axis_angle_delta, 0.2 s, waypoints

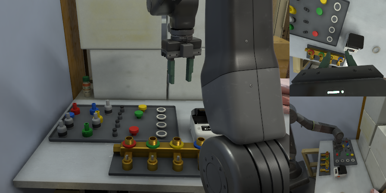R 498 -102 964, 0 -1 -100, -1 -100 1, 47. Base. Camera -186 249 1228, 87 -30 -39, -33 -94 -1

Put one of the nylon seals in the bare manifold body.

position: 1.2 3.0 -4.3; rotation: 0.93 -0.37 -0.07 0.5
base: 0.0 0.0 0.0
